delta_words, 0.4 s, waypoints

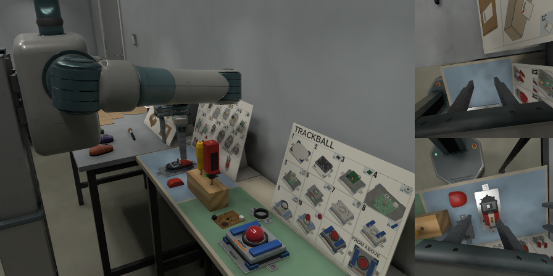R -116 572 1327, 0 100 1, -13 -1 99, 74. L -179 584 1510, 0 100 0, 89 0 45, 60. Base. Camera 656, -1 36 93, 100 3 0

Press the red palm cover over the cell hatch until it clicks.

R left 16 down 6 near 70 cw 41 L right 1 down 1 tipaway 0 B500500500
